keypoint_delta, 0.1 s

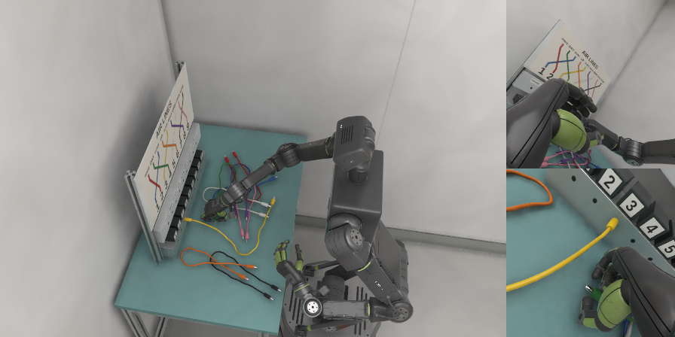R -194 1748 1158, 1 100 -1, -100 1 0, 17, tips 17 24 106, 17 69 107, 6 43 74, -10 41 64, -22 40 58. L 115 1495 884, 11 -7 99, 86 51 -6, 29, tips 15 -25 125, 21 -69 125, 4 -69 125, -12 -69 122, -27 -71 109. Base. Camera 1746, -1 77 64, 100 2 0

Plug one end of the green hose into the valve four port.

R501497499503500501494500501t500500500i500500499m500500500r500500502l500500500 L500500500504502500496498500t500500500i500500501m500500500l500500500 B500500500
